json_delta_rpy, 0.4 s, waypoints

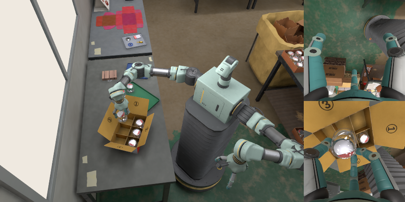R 492 -399 1080, -14 4 -99, -95 29 14, 42, tips 0 -66 148, 9 5 148, -10 4 147. L 383 343 1241, 0 0 -100, 0 -100 0, 142, tips 0 82 147, 71 -41 147, -71 -41 147. Base. Camera 953 399 2345, -41 -46 -78, -74 67 -1

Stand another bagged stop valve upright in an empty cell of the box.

{"right": {"position": {"x": 79.3, "y": 51.0, "z": -85.3}, "rotation": {"roll": 0.3, "pitch": -0.4, "yaw": -2.7}, "grip": 0.19, "thumb": {"thumb_x": 0.0, "thumb_y": 20.6, "thumb_z": 1.4}, "index": {"index_x": -5.0, "index_y": -13.1, "index_z": -5.6}, "middle": {"middle_x": 5.1, "middle_y": -11.8, "middle_z": -5.5}}, "left": {"position": {"x": -0.1, "y": 0.6, "z": -0.1}}, "base": {"forward": 0.0, "left": 0.1, "turn_left": 0.0}}
